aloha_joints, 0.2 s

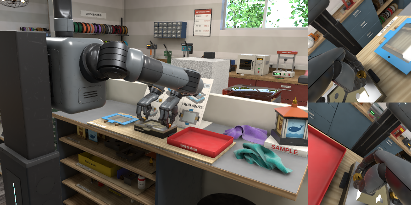R joints 64 39 -70 58 -77 106 38, 513 -139 69, -1 2 -100, -99 13 2, 16, tips 16 31 123, 25 65 124, 6 64 124, -13 42 57. L joints 77 20 -86 46 -70 104 31, 506 20 67, 0 1 -100, 99 -16 0, 17, tips 16 -30 123, 25 -65 125, 6 -62 124, -14 -42 57. Torso joints 710. Base. Camera -472 -839 473, 75 61 -24, 63 -77 2
[1.352, 0.354, -1.500, 0.811, -1.221, 1.820, 0.543, 0.17, 0.016, -0.030, 0.123, 0.025, -0.065, 0.125, 0.006, -0.062, 0.124, -0.014, -0.042, 0.057, 1.124, 0.682, -1.217, 1.007, -1.340, 1.857, 0.666, 0.17, 0.016, 0.031, 0.123, 0.025, 0.065, 0.124, 0.006, 0.064, 0.124, -0.013, 0.042, 0.057, 0.710, 0.000, 0.000, 0.000]

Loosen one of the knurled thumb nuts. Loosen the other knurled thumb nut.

[1.347, 0.359, -1.494, 0.812, -1.214, 1.813, 0.562, 0.02, 0.020, -0.048, 0.117, 0.024, -0.052, 0.121, 0.006, -0.055, 0.121, -0.013, -0.043, 0.056, 1.132, 0.673, -1.226, 1.002, -1.352, 1.867, 0.640, 0.02, 0.021, 0.058, 0.112, 0.024, 0.050, 0.119, 0.006, 0.052, 0.119, -0.013, 0.043, 0.056, 0.710, 0.000, 0.000, 0.000]
